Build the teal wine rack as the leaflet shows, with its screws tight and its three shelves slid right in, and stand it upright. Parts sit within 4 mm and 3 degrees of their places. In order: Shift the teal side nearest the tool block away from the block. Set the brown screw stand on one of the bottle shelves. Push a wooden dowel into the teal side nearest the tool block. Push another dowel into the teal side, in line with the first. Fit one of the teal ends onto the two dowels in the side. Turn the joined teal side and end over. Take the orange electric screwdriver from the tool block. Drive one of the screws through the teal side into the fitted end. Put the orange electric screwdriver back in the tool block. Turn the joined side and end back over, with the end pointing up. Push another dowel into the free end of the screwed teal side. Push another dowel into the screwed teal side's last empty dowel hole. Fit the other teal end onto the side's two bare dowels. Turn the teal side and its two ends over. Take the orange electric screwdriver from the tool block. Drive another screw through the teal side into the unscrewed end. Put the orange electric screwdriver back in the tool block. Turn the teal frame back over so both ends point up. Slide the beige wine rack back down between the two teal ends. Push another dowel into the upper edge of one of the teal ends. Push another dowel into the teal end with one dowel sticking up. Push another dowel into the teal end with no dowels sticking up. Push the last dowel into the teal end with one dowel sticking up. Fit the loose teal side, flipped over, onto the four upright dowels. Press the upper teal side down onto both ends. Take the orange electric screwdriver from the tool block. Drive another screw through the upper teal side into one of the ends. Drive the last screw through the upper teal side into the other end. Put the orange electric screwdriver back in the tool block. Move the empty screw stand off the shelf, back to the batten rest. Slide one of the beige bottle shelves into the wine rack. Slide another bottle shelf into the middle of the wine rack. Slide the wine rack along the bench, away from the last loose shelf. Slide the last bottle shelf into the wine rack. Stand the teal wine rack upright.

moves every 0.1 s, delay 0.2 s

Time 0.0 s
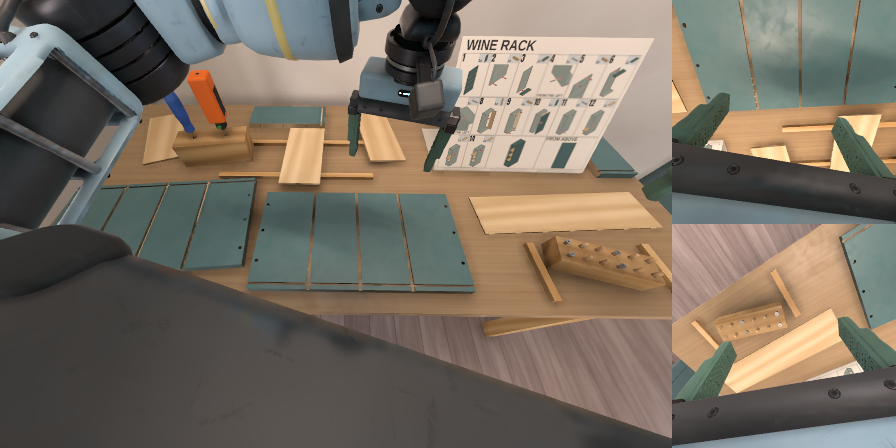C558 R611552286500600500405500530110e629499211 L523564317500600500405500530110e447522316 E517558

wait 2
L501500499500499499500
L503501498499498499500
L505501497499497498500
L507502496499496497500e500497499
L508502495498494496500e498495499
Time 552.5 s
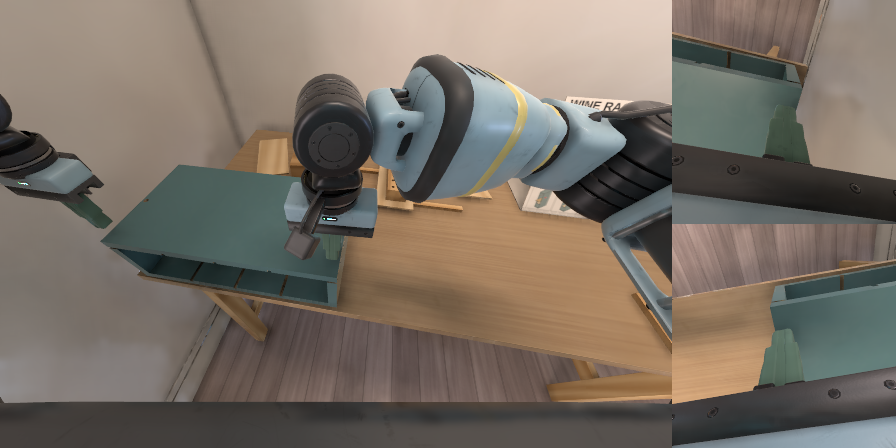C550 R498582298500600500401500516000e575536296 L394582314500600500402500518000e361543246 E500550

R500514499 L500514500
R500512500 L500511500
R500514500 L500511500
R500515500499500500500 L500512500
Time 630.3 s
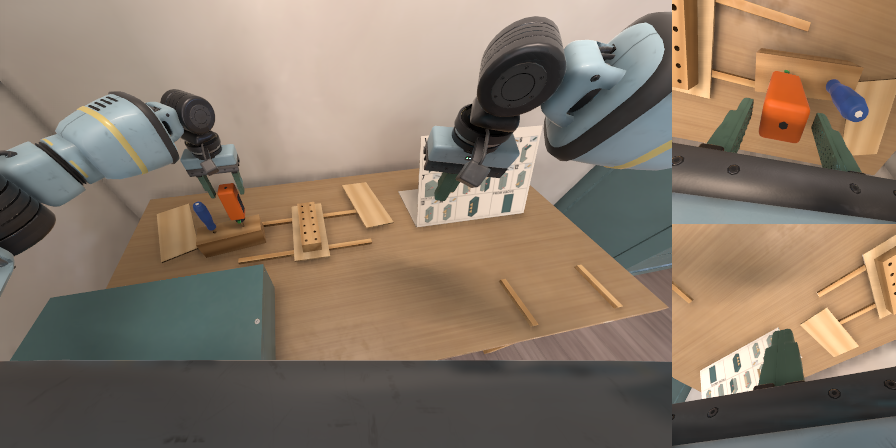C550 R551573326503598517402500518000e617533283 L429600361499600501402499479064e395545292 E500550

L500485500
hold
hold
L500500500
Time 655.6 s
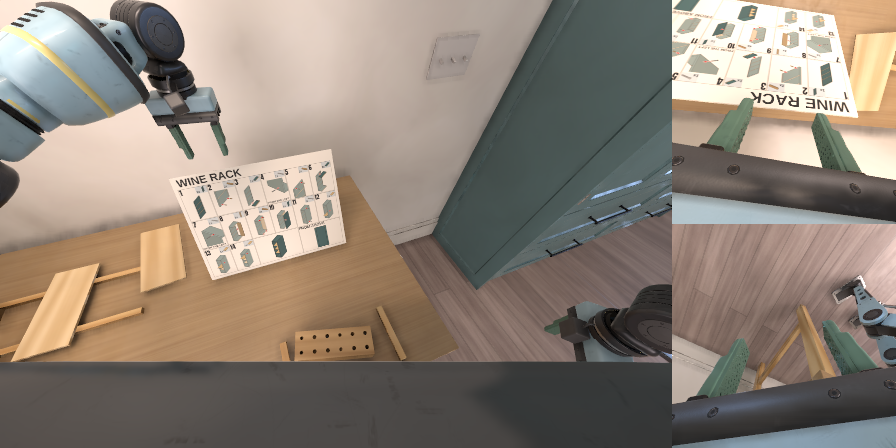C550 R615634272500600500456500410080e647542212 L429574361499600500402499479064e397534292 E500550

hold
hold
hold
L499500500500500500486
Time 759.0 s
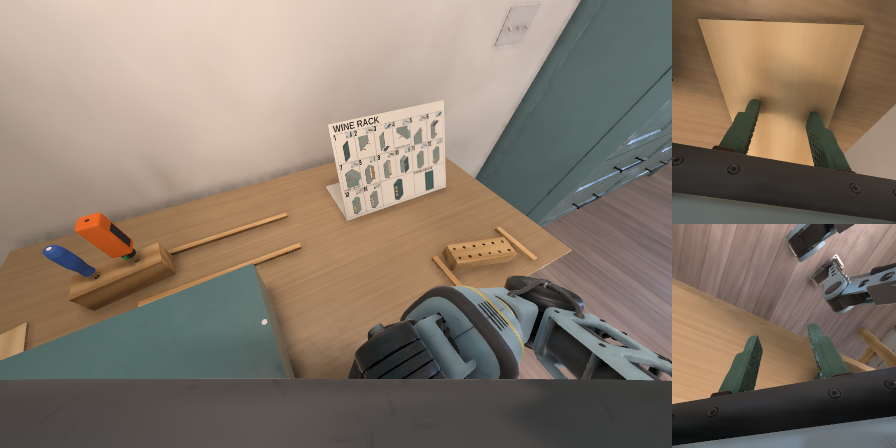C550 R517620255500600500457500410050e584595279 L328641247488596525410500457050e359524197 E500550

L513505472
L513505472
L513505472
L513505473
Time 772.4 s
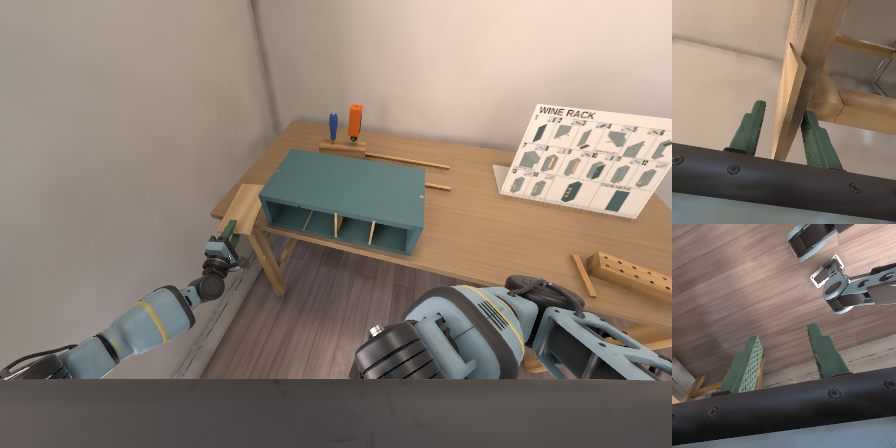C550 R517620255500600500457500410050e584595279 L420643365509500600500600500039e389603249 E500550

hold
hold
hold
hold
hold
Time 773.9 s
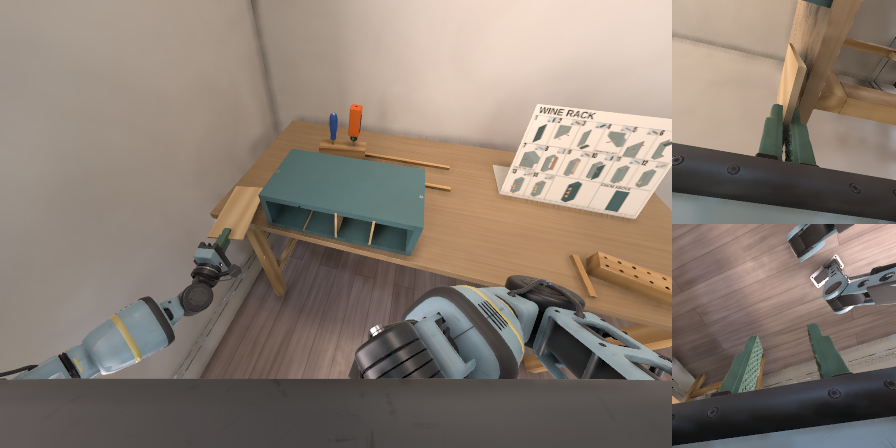C550 R517620255500600500457500410050e584595279 L418636350509501600500600499005e377597236 E500550

L496491450501500499500e479478475
L497492453501501497500
L503493462501501492500
L512496471500502486500
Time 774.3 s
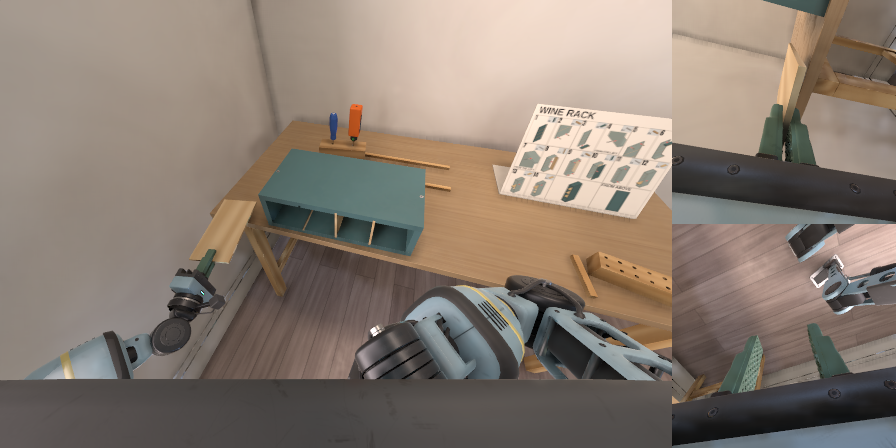C550 R517620255500600500457500410050e584594279 L416632328509501600501600499005e367587225 E500550

L520498481500503479500
L524499488500503475500
L527500491499503474500
L527500491499504474500
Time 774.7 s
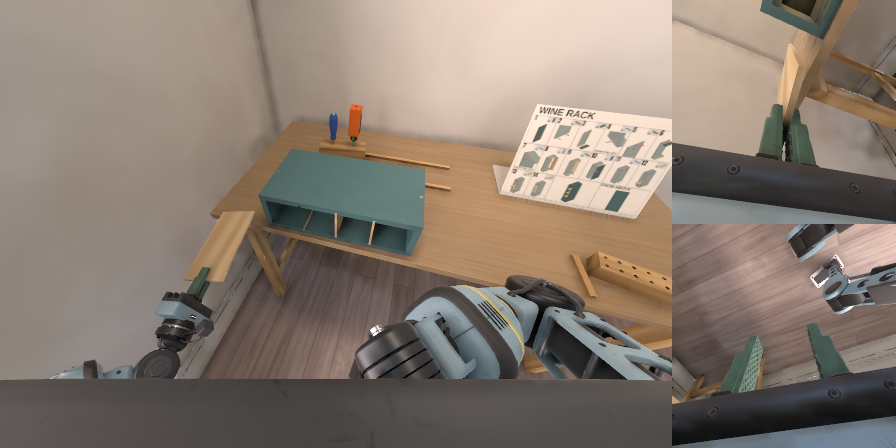C550 R517620255500600500457500410050e584595279 L422630317512499599525597498005e368588221 E500550

L527500491499504473500
L527499491498504473500
L527499490497504474500e508511500
L526500490498505474500
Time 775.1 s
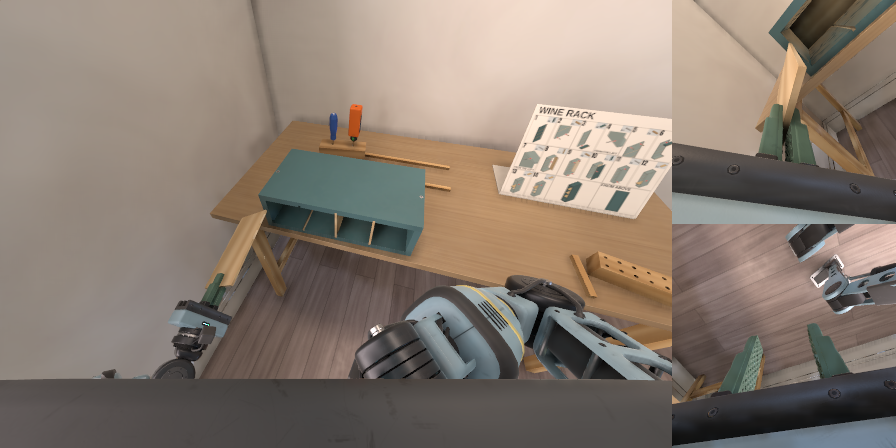C550 R517620255500600500457500410050e584595279 L432630313516496599556583495005e371592220 E500550

L526500491498505474500
L527500490497505474500
L527499490496505474500
L526500490496505475500
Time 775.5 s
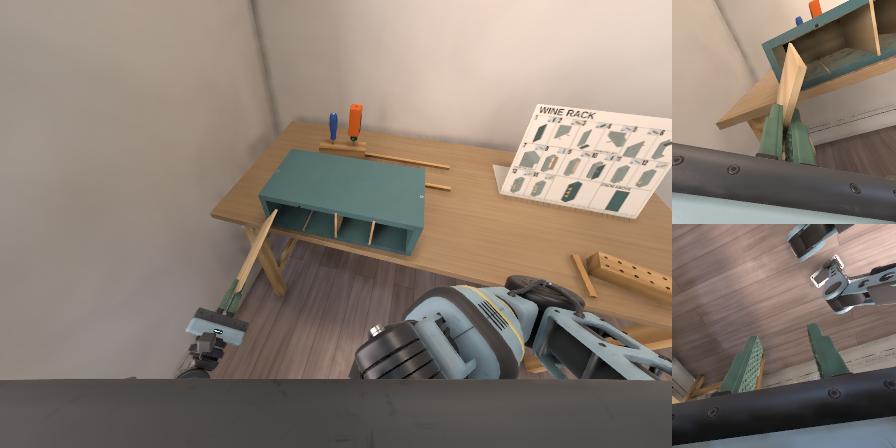C550 R517620255500600500457500410050e584595279 L444630309520493598585550486005e376599219 E500550

L525500491496505475500
L524500492496505477500e510510502
L518500494497504483500
L511499496499503489500
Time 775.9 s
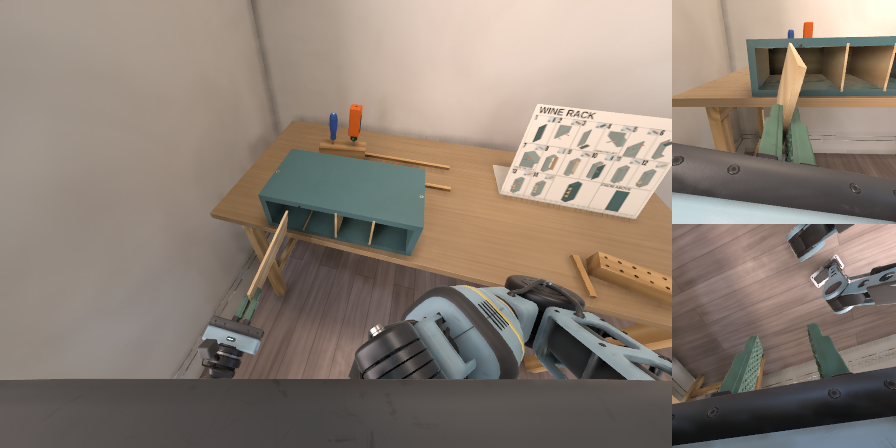C550 R517620255500600500457500410050e584595279 L456630304524491597596514477005e381604218 E500550

L505499498
L502500499500500498500
L500500500
hold
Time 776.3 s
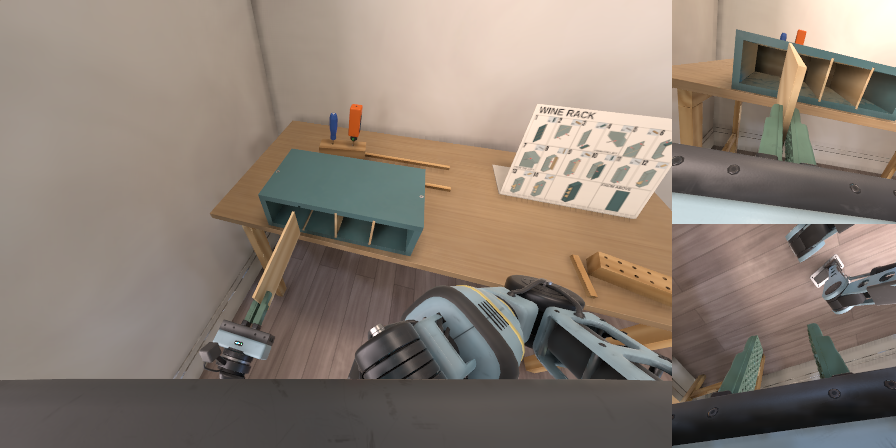C550 R517620255500600500457500410050e584595279 L460630303526489596596500473005e382605218 E500550

hold
hold
L501499504
L503498509
L504498512500501500500
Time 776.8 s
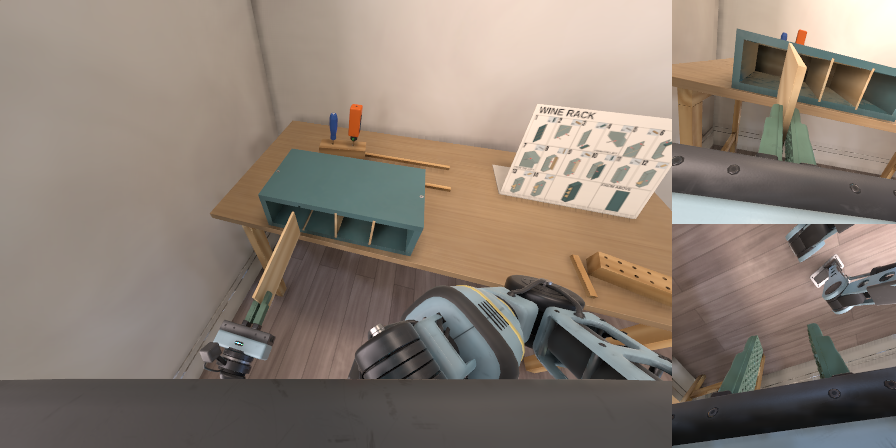C550 R517620255500600500457500410050e584595279 L460630303526489596597500474005e382605219 E500550

L503498512
L503499510500500499500
L503501508
L502504505500500500500
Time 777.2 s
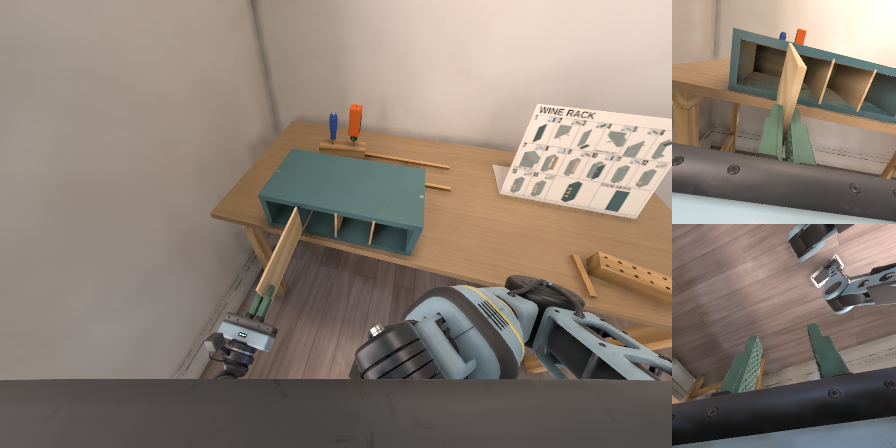C550 R517620255500600500457500410050e584595279 L461629308527490596596500473005e384606221 E500550

L501506502
L501505499
L502503499
L503502499
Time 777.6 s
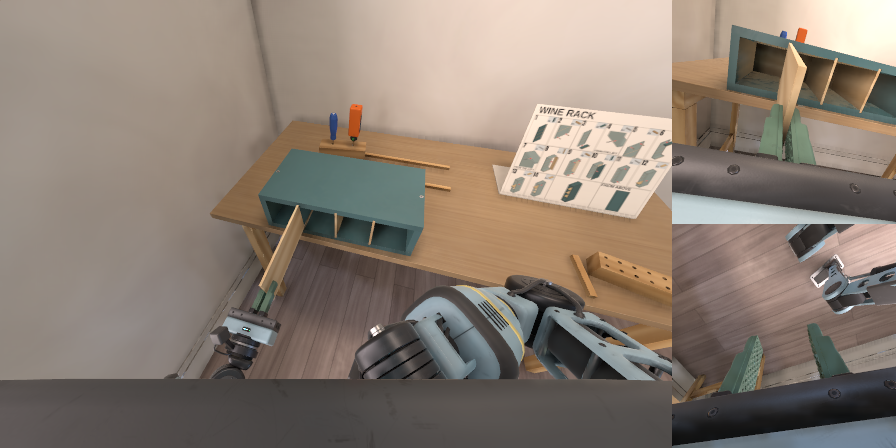C550 R517620255500600500457500410050e584595279 L462631310526489596596499473005e386608222 E500550

L503502499
L503501499
L502499499499501500500
L500500500499501500500
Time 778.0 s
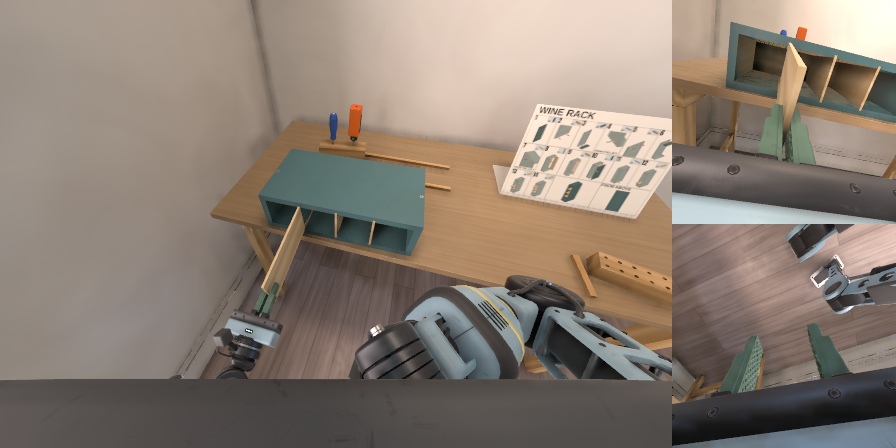C550 R517620255500600500457500410050e584595279 L463632309526490596596499474005e386608221 E500550

L499500501
L498498502497501501500
L499495502495501501500
L500495502496500501500
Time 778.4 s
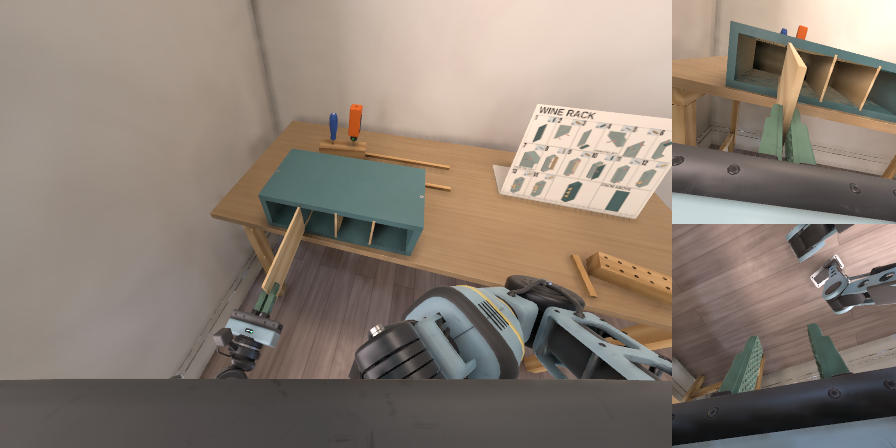C550 R517620255500600500457500410050e584595279 L463631309526491596596499473005e385608221 E500550

L501496502497500501500
L501497503497500501500
L500497504
hold
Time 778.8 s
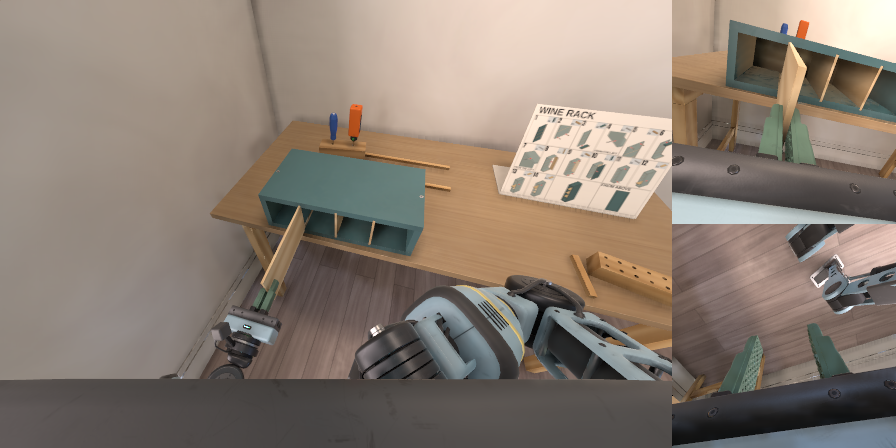C550 R517620255500600500457500410050e584595279 L463629310527496596596499473005e384607221 E500550

L500500501
hold
hold
L501499504499500500500
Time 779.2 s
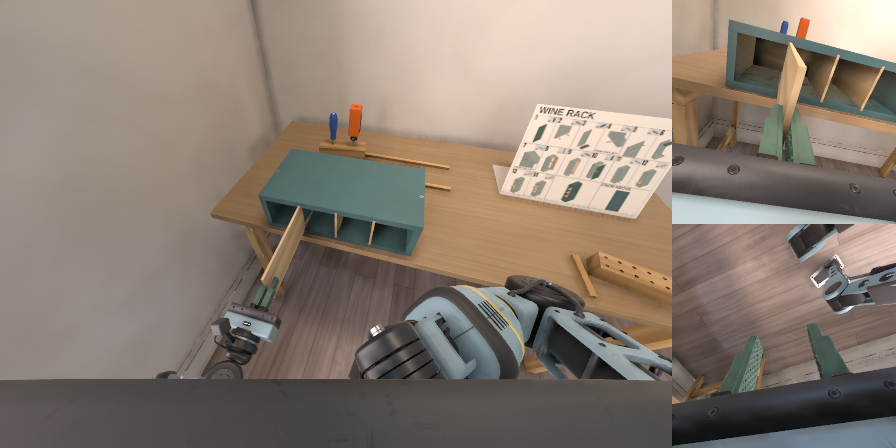C550 R517620255500600500457500410050e584595279 L463628311527497596596499473005e384607222 E500550

L502498509498500500500
L504496514498500501500
L506496519498500501500e505502514
L507496528e508503520
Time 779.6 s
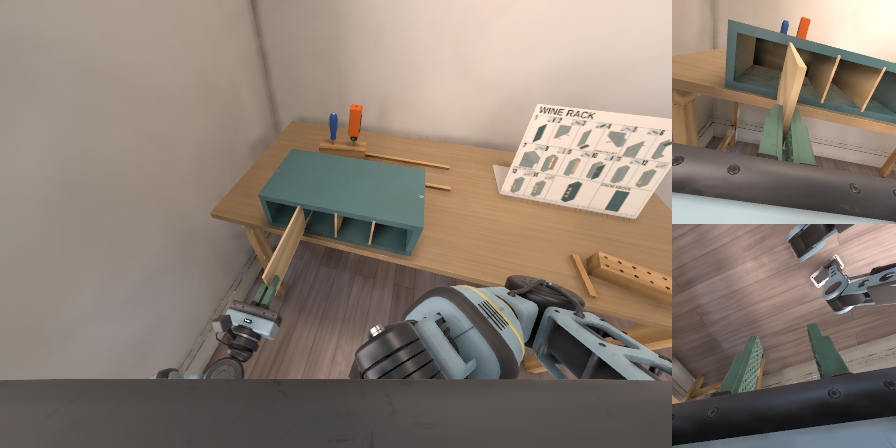C550 R517620255500600500457500410050e584595279 L463628314527498596596499473005e385607224 E500550

L509497535e513506523
L511497539500500500500e516507525
L511498540
L511498541
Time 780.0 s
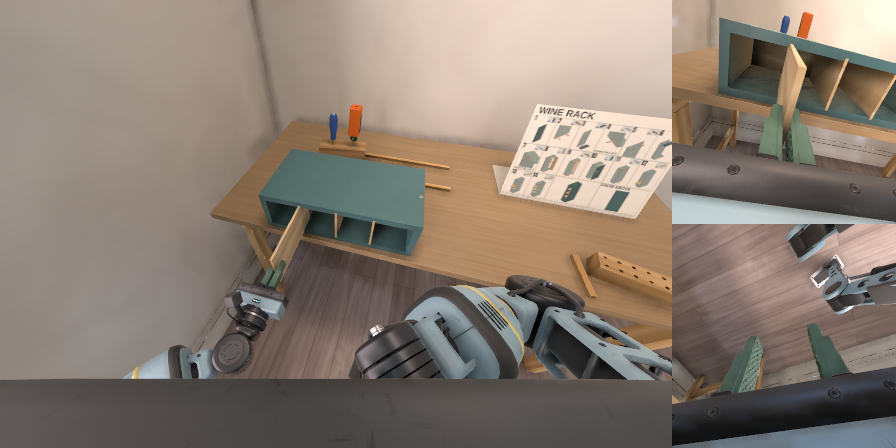C550 R517620255500600500457500410050e584595279 L467627326527501596596499473005e390610233 E500550

L511498541
L511498541
L511499540e521500529
L511499540
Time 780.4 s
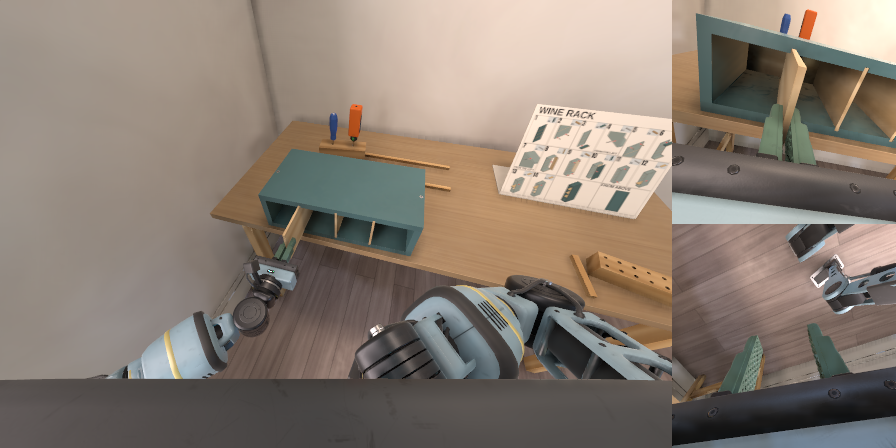C550 R517620255500600500457500410050e584595279 L472626344527501596596499473005e400612244 E500550

L511498539
L509498531
L506498522
L504498514
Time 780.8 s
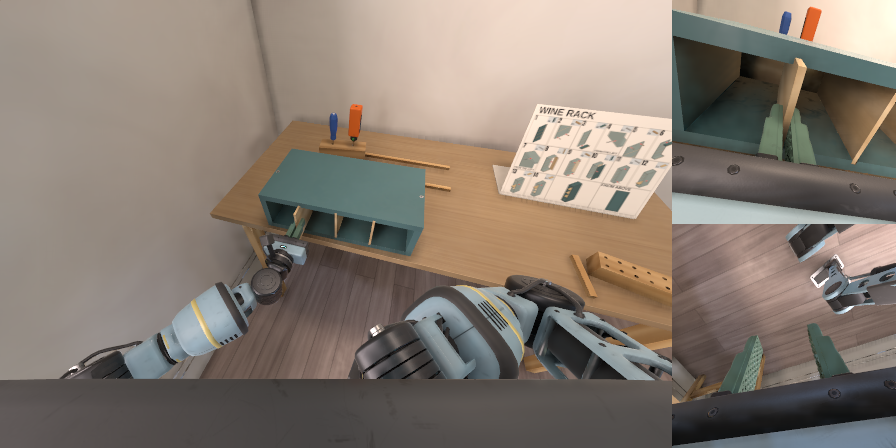C550 R517620255500600500457500410050e584595279 L477626361527501596596499473005e409611255 E500550

L502498509
L502497506
L501497505
L501497505
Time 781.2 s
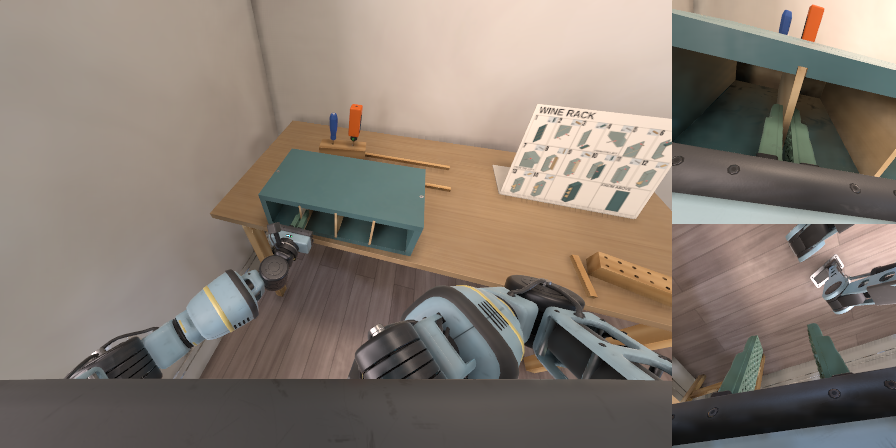C550 R517620255500600500457500410050e584595279 L478626366527501596596499473005e412611258 E500550

hold
hold
hold
L500499500500500500500
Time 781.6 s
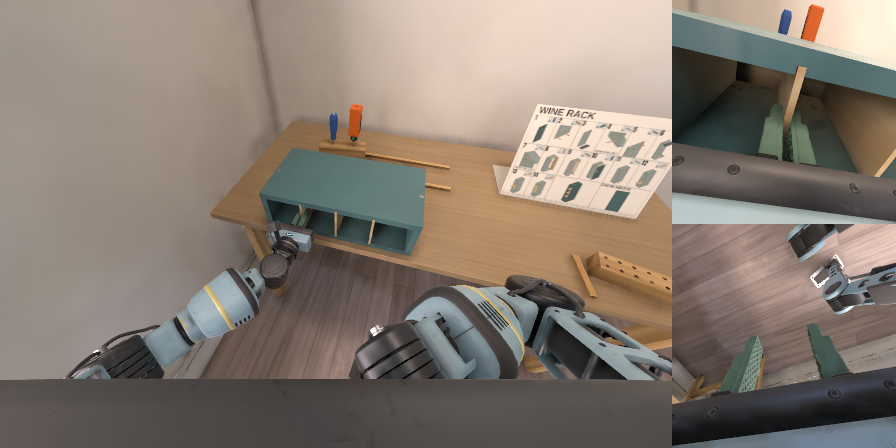C550 R517620255500600500457500410050e584595279 L478626367527501596596499473005e412611258 E500550

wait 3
L501500500500500500525
L501499501
L501499502500499500500
hold
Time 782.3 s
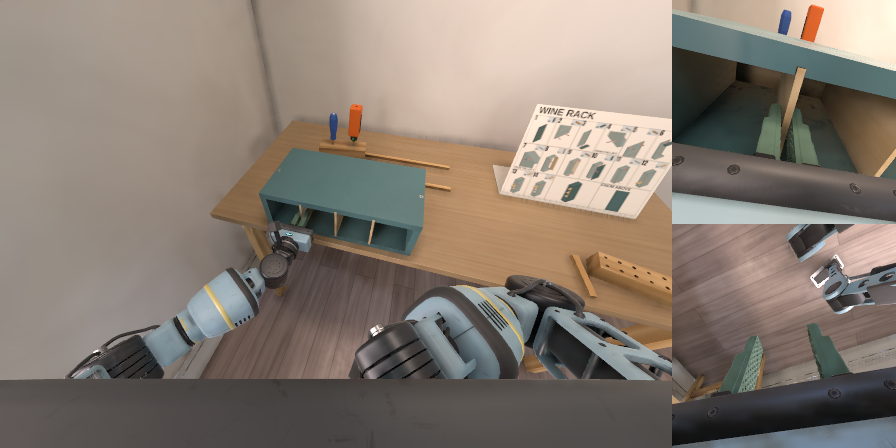C550 R517620255500600500457500410050e584595279 L479626367528500596596499472023e412610259 E500550

hold
L500500499
L499500496
L497501490
L494501480
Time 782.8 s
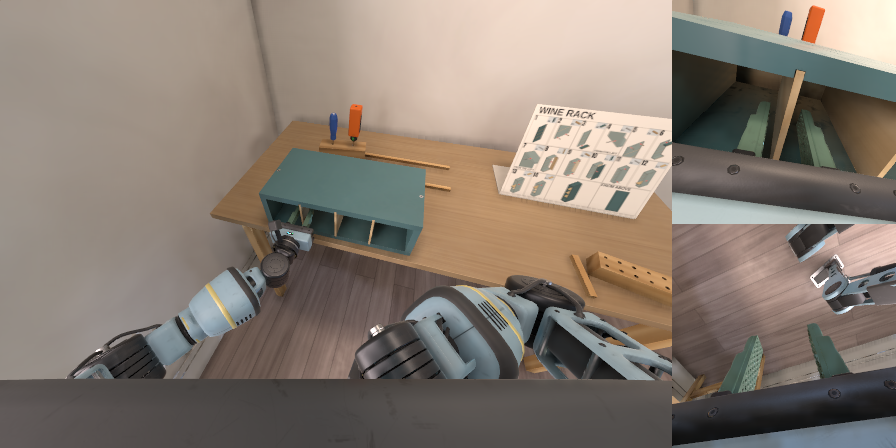C550 R517620255500600500457500410050e584595279 L479626367527501596596499473030e412611258 E500550

L491501468500501500500
L490500463e476502476
L491500470e480500481
L495500481
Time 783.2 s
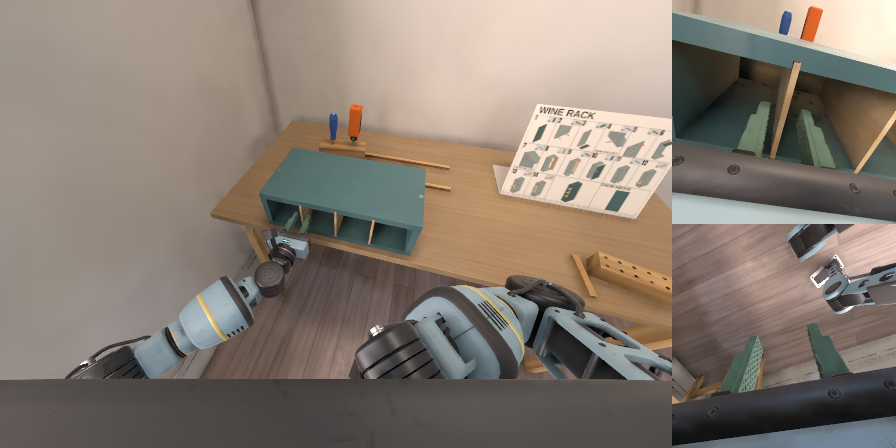C550 R517620255500600500457500410050e584595279 L475626357527501596596499473030e404612250 E500550

L498500492
hold
hold
hold
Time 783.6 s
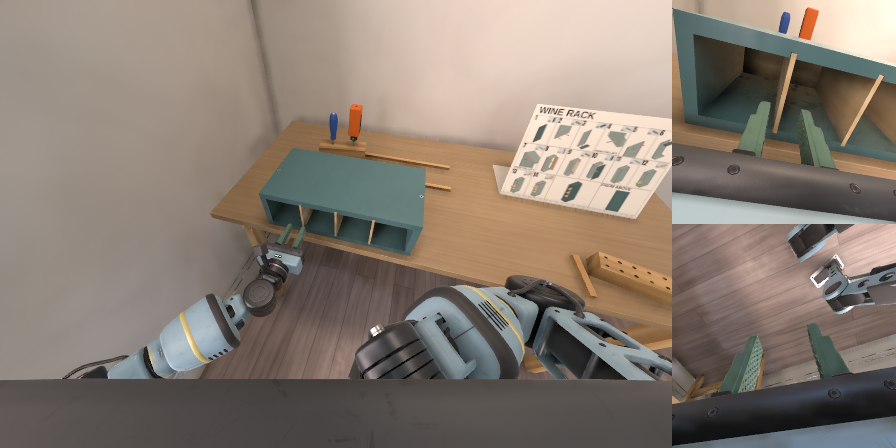C550 R517620255500600500457500410050e584595279 L473626350527501596596499473030e401612247 E500550

L500494500
L500487500
L500475500
L500467500
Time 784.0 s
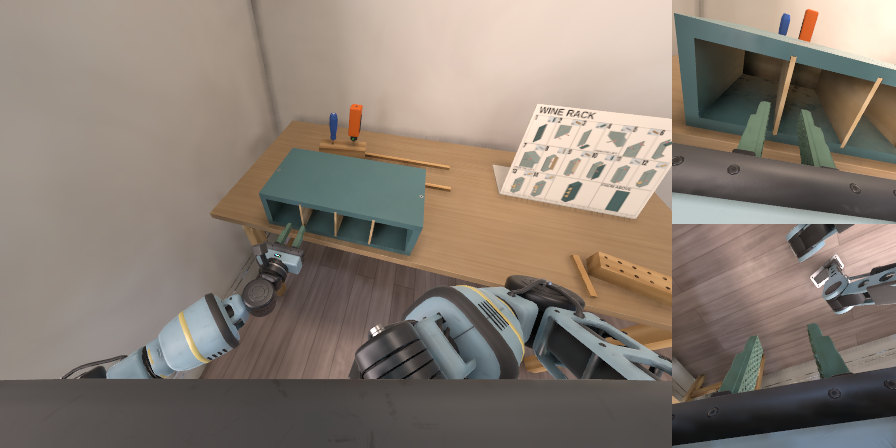C550 R517620255500600500457500410050e584595279 L473624350527501596596499473030e401611247 E500550

L500462500e488486512
L500463500e488486513
L500472500e492489510
L500483500
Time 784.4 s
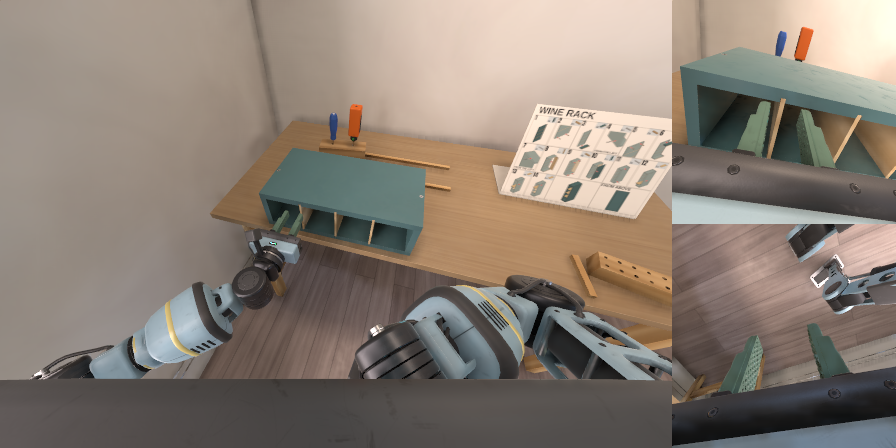C550 R517620255500600500457500410050e584595279 L473608350527501596596499473030e396606251 E500550

L500491501
L500498500
hold
hold
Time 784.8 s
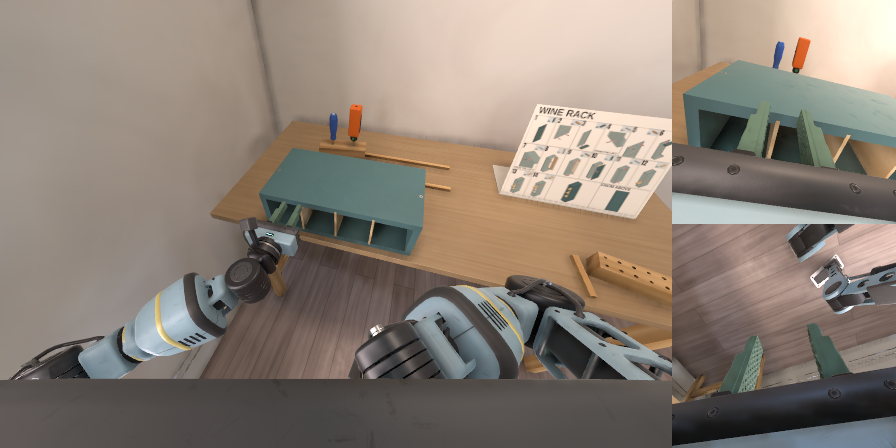C550 R517620255500600500457500410050e584595279 L473604350528501596596499473030e395605253 E500550

B499500499
B496501490
B489503473
B482504456
B476506444
B474506438
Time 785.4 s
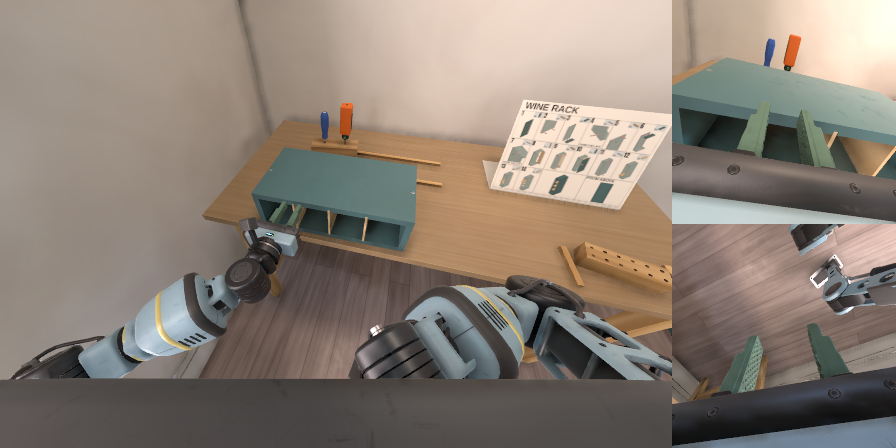C550 R517620255500600500457500410050e584594279 L474604350528501596596499472030e395605252 E500550

B475506440
B480505449
B486504464
B493502483
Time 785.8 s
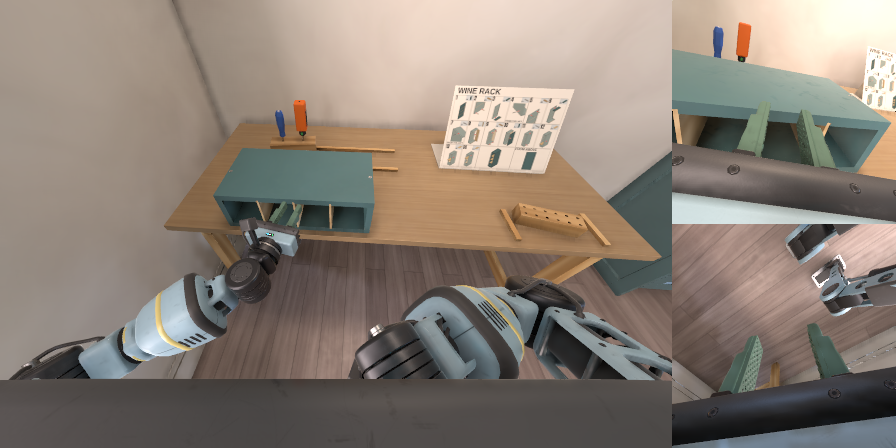C550 R517620255500600500457500410050e584595280 L473604350527501596596499473030e395605253 E500550

hold
hold
hold
hold
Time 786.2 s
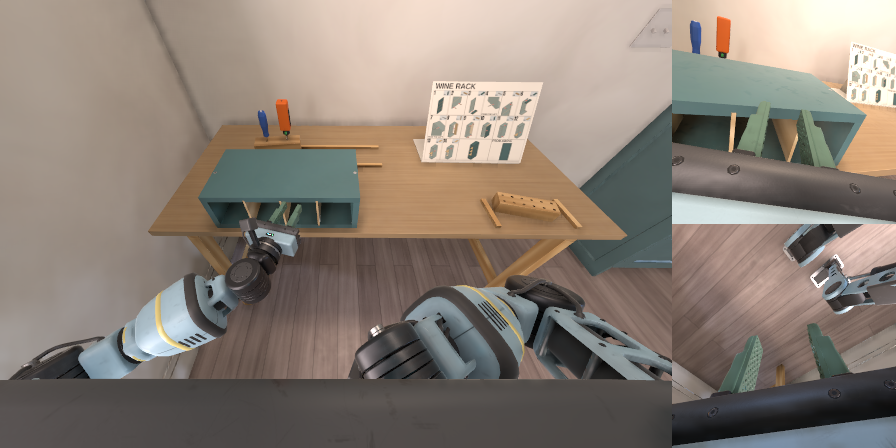C550 R517620255500600500457500410050e584595279 L473604350527501596596499473030e395605253 E500550

hold
hold
L500499500501500501500
L500496500503501503500
L501492500505502505500
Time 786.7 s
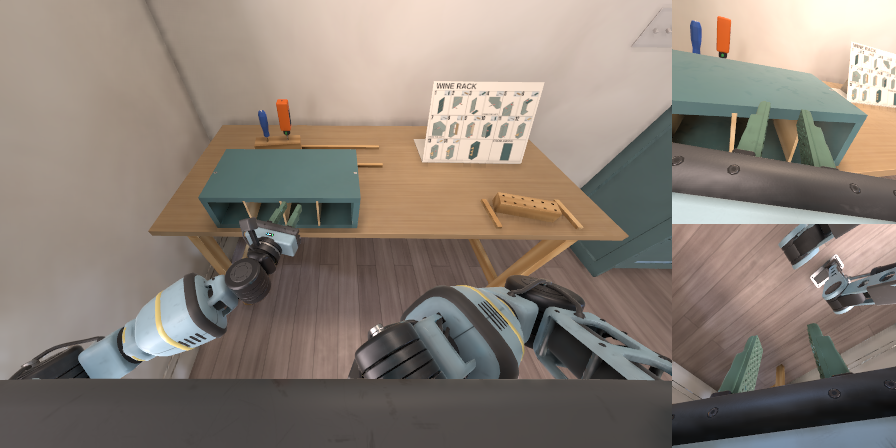C550 R517620255500600500457500410050e584595279 L473604350528501596596499473030e395605253 E500550

L501488499507502507500
L502485498509503509500e498499498
L503483498512504511500e497499497
L503481497514504514500e496498498
